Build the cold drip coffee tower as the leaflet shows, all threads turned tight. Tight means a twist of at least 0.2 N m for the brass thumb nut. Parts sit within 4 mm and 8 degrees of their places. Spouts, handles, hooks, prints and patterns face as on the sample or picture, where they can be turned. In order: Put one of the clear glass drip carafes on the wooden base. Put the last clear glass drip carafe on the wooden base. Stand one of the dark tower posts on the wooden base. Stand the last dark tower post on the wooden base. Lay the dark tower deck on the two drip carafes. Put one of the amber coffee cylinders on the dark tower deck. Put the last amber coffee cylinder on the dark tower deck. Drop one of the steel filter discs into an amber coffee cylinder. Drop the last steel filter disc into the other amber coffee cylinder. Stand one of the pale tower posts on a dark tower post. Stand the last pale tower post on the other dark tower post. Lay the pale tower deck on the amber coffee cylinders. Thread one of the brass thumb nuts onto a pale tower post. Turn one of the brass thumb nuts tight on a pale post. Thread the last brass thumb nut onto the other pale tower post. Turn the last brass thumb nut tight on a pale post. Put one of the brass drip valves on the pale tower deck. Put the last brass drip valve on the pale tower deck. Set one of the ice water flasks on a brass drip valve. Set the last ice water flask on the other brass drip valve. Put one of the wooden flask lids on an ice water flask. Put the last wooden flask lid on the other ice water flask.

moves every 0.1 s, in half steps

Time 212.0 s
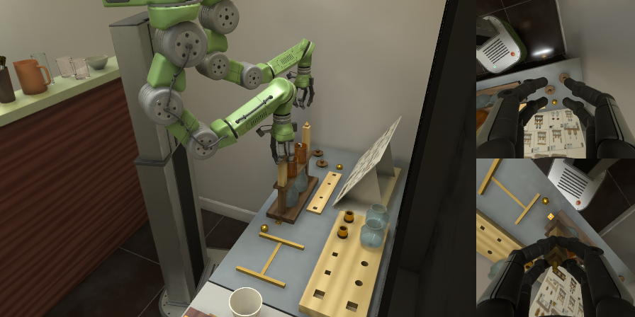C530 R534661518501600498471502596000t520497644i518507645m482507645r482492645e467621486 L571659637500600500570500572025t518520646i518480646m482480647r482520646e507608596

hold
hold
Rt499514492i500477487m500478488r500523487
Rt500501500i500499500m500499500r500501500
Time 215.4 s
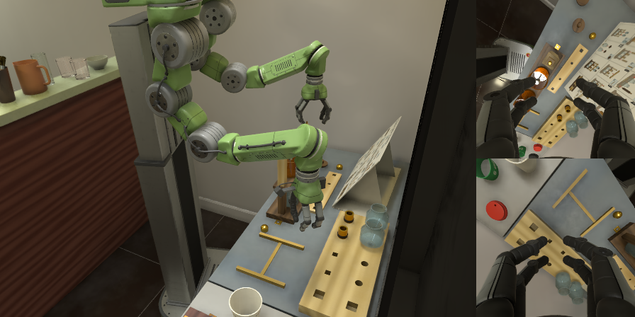C530 R541667442500600499471501596023t519480646i518520647m482520646r482480647e474618479 L568646564500600501600500505063t518539646i518460647m482461647r482539646e495603579

R469528399500500500500 L462498505498510500500
R466528401 L476500505500506502500
R460528401 L488500502
R456528403
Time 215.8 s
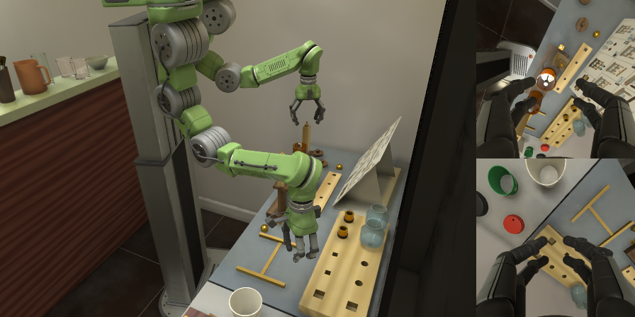C530 R532674418500600500471500596023t519480646i518520647m482520646r482480647e477619472 L562646565500600500600500500063t518539646i518460647m482461647r482539646e490603580

R452526407
R448524411
R450522423
R458518437
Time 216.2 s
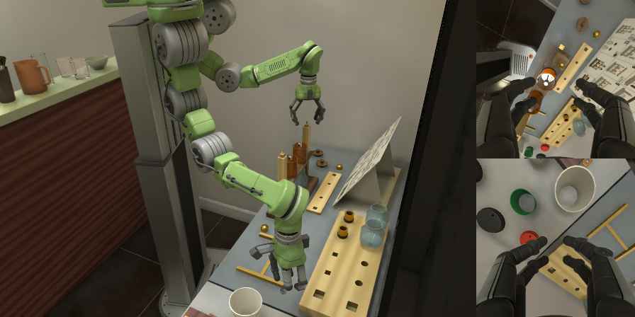C530 R522679399500600500471500596023t519480646i518520647m482520646r482480647e478619464 L562645565500600500600500500063t518539646i518460647m482461647r482539646e490603580

R469512457
R483506478
R492500492
R496498500
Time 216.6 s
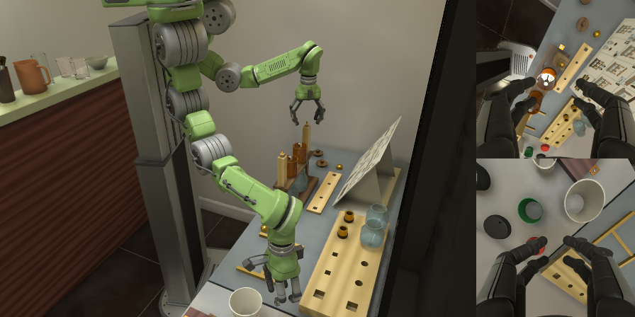C530 R518681394500600500471500596023t519480646i518520647m482520646r482480647e478618460 L562646565499600500600501500063t518539646i518460647m482461647r482539646e490603580

R498498502
hold
Re502468496
Re502468496
R500498504 L498500504
L500500506
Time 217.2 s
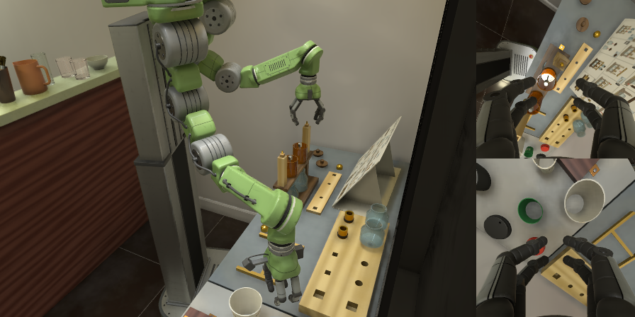C530 R518681395500600499471501596023t519480646i518520647m482520646r482480647e478618461 L562646565499600500600501500063t518539646i518460647m482461647r482539646e490603580

R500498504
hold
L498500502
Re502468496
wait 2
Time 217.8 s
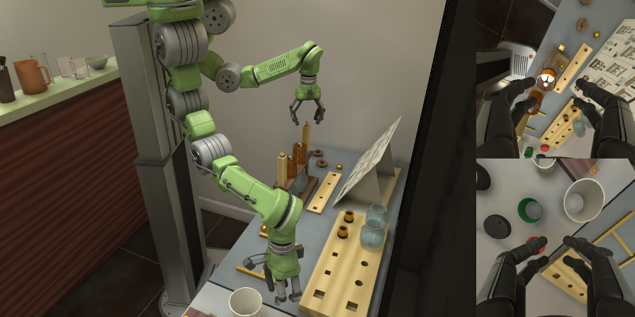C530 R519681395500600499471501596023t519480646i518520647m482520646r482480647e478619461 L563646565499600500600501500063t518539646i518460647m482461647r482539646e490603580

R498498502 B501503500
B504510500
B509521500
B513533501
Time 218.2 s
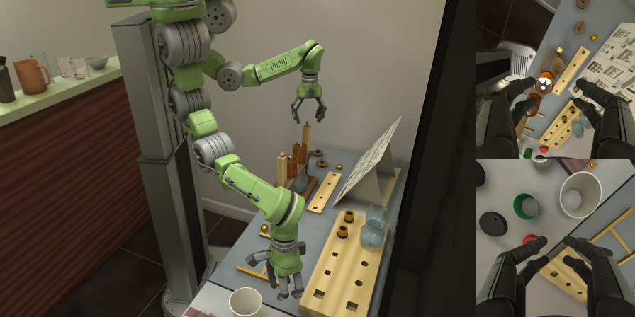C530 R521681399500600500471500596023t519480646i518520647m482520646r482480647e480619465 L565645569500600501600500500063t518539646i518460647m482461647r482539646e493603584

B517543501
B520550501
B523556501
B524559501
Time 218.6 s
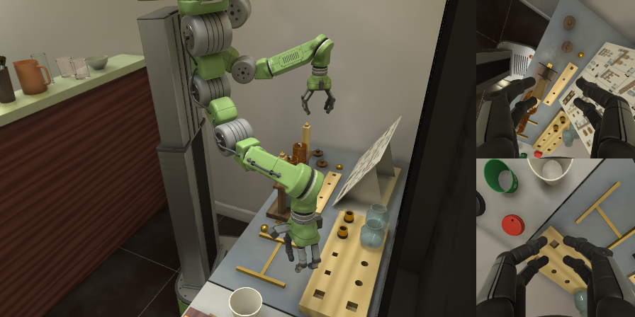C530 R536680421500600499471501596023t519480646i518520647m482520646r482480647e493619484 L580646592499600500600501501063t518539646i518460647m482461647r482539646e505603602

B524560501
B523558501
B521554501
B519548501
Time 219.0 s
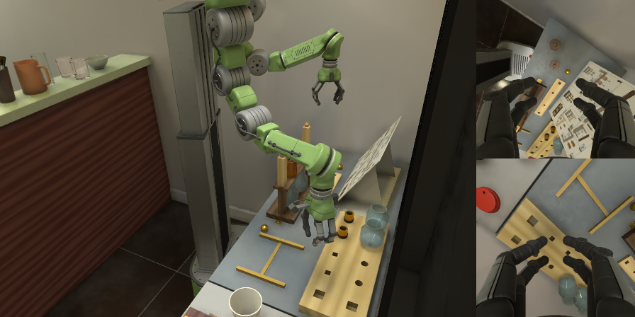C530 R552680443500600499471501596023t519480646i518520647m482520646r482480647e509619506 L595646614499600500600501501063t518539646i518460647m482461647r482539646e520603625

B516541501
B513532500
B509521500
B504509500
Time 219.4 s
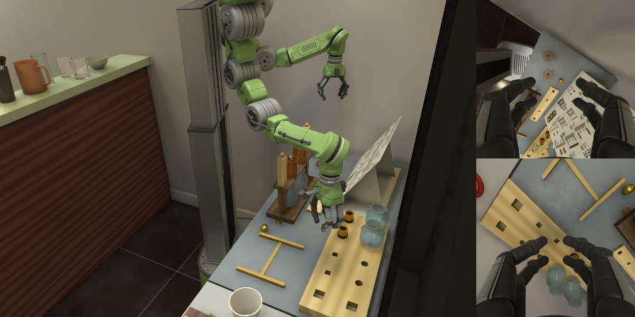C530 R559680455500600499471501596023t519480646i518520647m482520646r482480647e517619519 L602646626499600500600501501063t518539646i518460647m482461647r482539646e528603638

hold
hold
hold
hold
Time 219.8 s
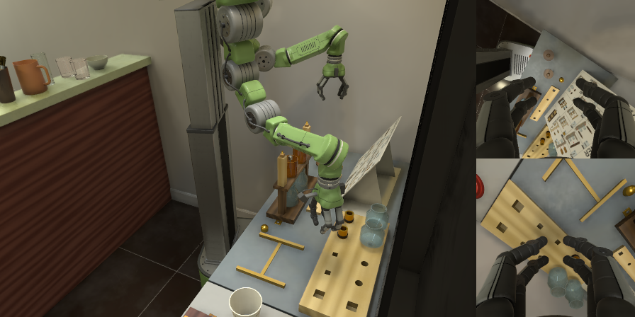C530 R558681453500600500471500596023t519480646i518520647m482520646r482480647e517619520 L601645624500600501600500501063t518539646i518460647m482461647r482539646e528603639

hold
L502522494500504500500
L497544474500510500500
L491566454500514500500
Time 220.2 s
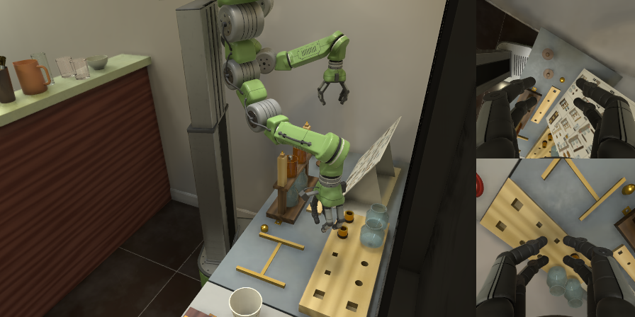C530 R559680454500600499471501596023t519480646i518520647m482520646r482480647e518619520 L601652621499600501600501496063t518539646i518460647m482461647r482539646e529606638

L489578444498518498500
L492588440498520498500
L491590442498520500500
L493590442498518500500
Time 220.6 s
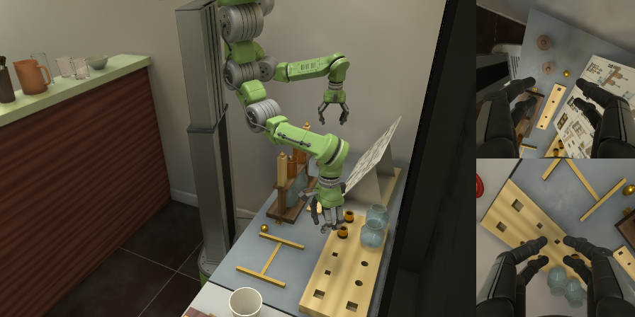C530 R559681454500600499471501596023t519480646i518520647m482520646r482480647e517619520 L600671608499600501598501482063t518539646i518460647m482461647r482539646e529614637

L493590442498518498500
L493590442498520498500
L491590442498520498500
L492590440498520498500
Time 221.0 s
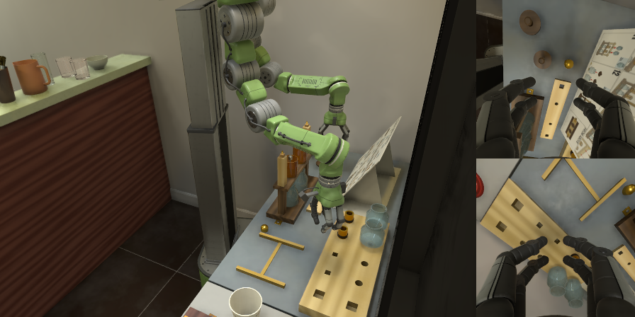C530 R559681454500600499471501596023t519480646i518520647m482520646r482480647e517619520 L598691595499600501595501468063t518539646i518460647m482461647r482540646e532620634

L492588440498520498500
L493588442496520498500
L493586444496518498500
L493572454498514500500
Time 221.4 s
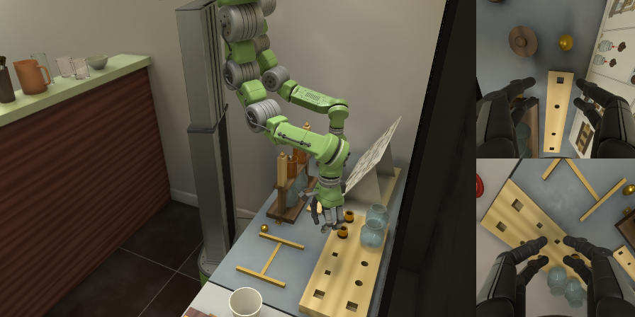C530 R559681454500600499471501596023t519480646i518520647m482520646r482480647e517619520 L597710582499600501589501455063t518539646i518460647m482461647r482540646e539623628

L495552466498512500500
L497534478498508498500
L496520488498504498500
L496508496
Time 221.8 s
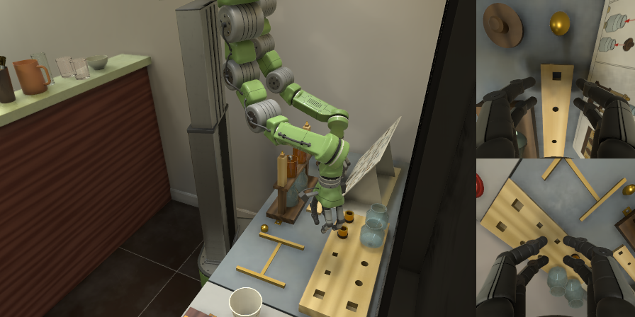C530 R559681454500600499471501596023t519480646i518520647m482520646r482480647e517619520 L596717577499600500587501450063t518539646i518460647m482461647r482540646e543623623

L498502500
hold
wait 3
L500498500
hold
